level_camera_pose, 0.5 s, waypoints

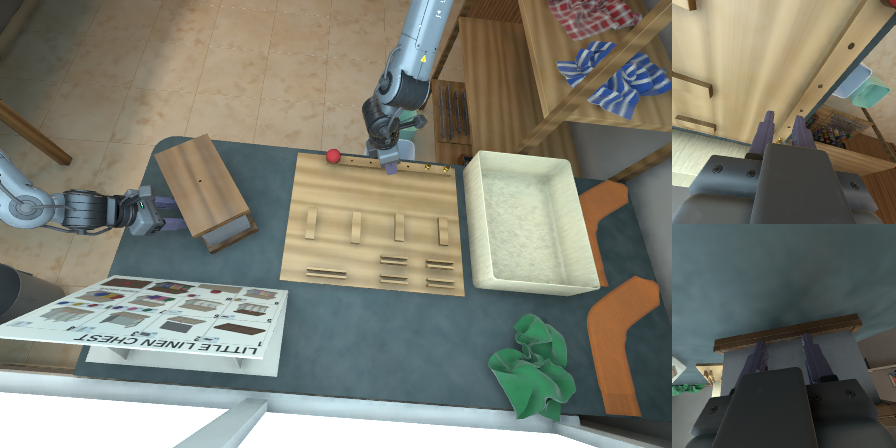R -340 751 324, 53 79 32, -52 -1 86, 50. L 198 725 476, 32 95 4, -13 0 99, 28. Base. Camera 796, 6 92 38, 100 -7 0
R415688331553579532448499586050 L549681369532595504487500599028 B500500500

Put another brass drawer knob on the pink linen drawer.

L578681375563577500499500600028
